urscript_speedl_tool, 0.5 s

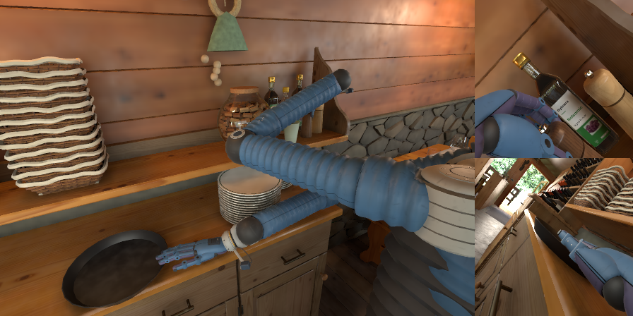R -163 638 540, -47 87 -14, -88 -48 -6, 31, tips 62 120 84, 27 161 111, 4 173 117, -18 162 113. L 332 225 1115, -19 89 43, 35 46 -81, 55, tips 15 -1 143, 23 -71 143, 6 -70 142, -11 -70 137. Camera 1558, -1 39 92, 100 4 0

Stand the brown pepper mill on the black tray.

speedl(in_tool([0.000, 0.000, 0.000, 0.00, 0.00, 0.00]), a=5) # right
rq_move(186) # right
set_thumb([0.000, 0.000, 0.000]) # right
set_index([0.000, 0.000, 0.000]) # right
set_middle([0.000, 0.000, 0.000]) # right
set_ring([0.000, 0.001, -0.002]) # right
speedl(in_tool([0.000, -0.018, -0.038, 0.00, 0.00, 0.00]), a=5) # left
rq_move(177) # left
set_thumb([0.001, -0.038, 0.005]) # left
set_index([-0.002, 0.000, -0.002]) # left
set_middle([0.000, -0.007, -0.004]) # left
set_ring([0.000, -0.004, 0.000]) # left
